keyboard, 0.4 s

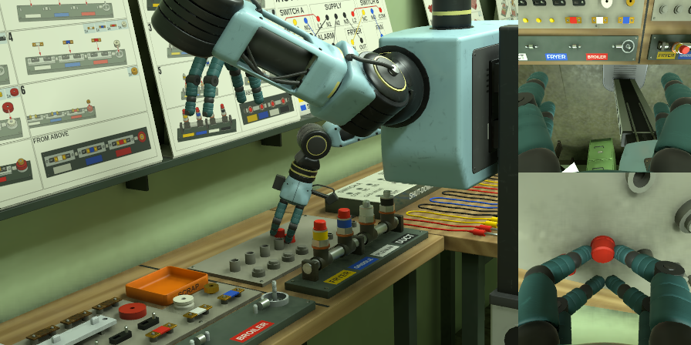R 20 574 1843, -35 93 5, -14 0 -99, 18, tips 18 -19 131, 19 16 130, -19 8 128, -19 -8 128. L -67 209 1403, 0 100 0, 60 0 80, 112, tips 19 66 131, 19 -66 131, -19 -66 131, -19 66 131. Base. Camera 597, -1 23 97, 100 5 0

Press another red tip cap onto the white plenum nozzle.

R> d19 r71 s14 x15
